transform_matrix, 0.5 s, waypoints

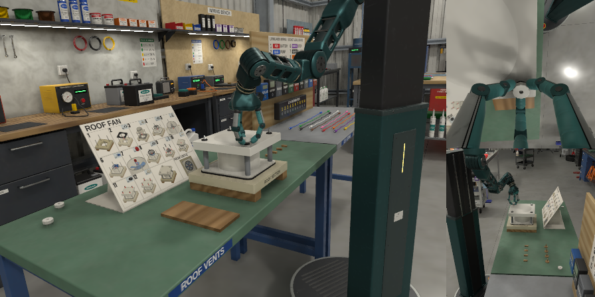R 30 482 990, 0 0 -100, -99 10 0, 23, tips 0 -19 152, 18 10 152, -17 10 152. Base. Camera -839 1011 1233, 86 -44 -26, -47 -88 -6
matrix: -0.101 -0.995 0.001 0.030 -0.995 0.101 0.000 0.482 0.000 -0.001 -1.000 0.990; gripper: 0.023; thumb: 0.000 -0.019 0.152; index: 0.018 0.010 0.152; middle: -0.017 0.010 0.152
base: 0.000 0.000 0.000

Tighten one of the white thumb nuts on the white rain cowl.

matrix: 0.567 -0.824 0.000 0.030 -0.824 -0.567 -0.007 0.483 0.005 0.004 -1.000 0.992; gripper: 0.033; thumb: 0.000 -0.025 0.152; index: 0.023 0.013 0.153; middle: -0.023 0.013 0.152
